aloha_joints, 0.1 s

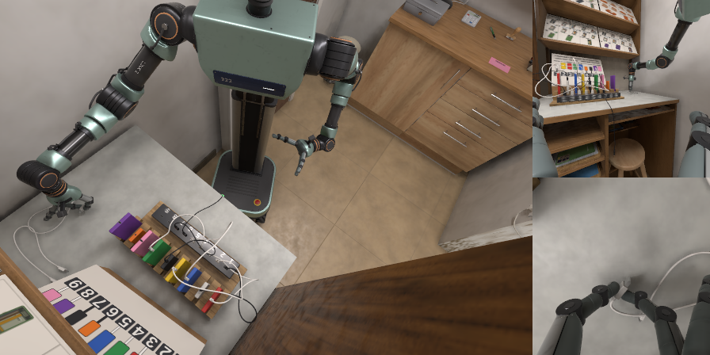R joints 27 36 63 34 -90 45, 535 -519 899, 8 3 -100, 49 -87 2, 48, tips 0 -11 143, 12 104 128, -12 6 143. L joints -54 22 95 147 -76 -60, 165 169 947, 56 -80 20, -81 -58 -5, 126, tips 0 96 132, 12 -103 128, -12 -103 128. Torso joints 807. Base. Camera 733 78 1848, -44 4 -90, -16 98 12
[-0.941, 0.384, 1.663, 2.562, -1.325, -1.055, 1.00, 0.000, 0.096, 0.132, 0.012, -0.103, 0.128, -0.012, -0.103, 0.128, 0.466, 0.624, 1.096, 0.597, -1.564, 0.786, 0.38, 0.000, -0.011, 0.143, 0.012, 0.104, 0.128, -0.012, 0.006, 0.143, 0.807, 0.000, 0.000, 0.000]

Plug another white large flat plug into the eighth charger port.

[-0.941, 0.384, 1.663, 2.562, -1.325, -1.055, 1.00, 0.000, 0.096, 0.132, 0.012, -0.103, 0.128, -0.012, -0.103, 0.128, 0.452, 0.617, 1.124, 0.619, -1.562, 1.071, 0.27, 0.000, -0.003, 0.140, 0.012, 0.104, 0.128, -0.012, -0.005, 0.139, 0.807, 0.000, 0.000, 0.000]
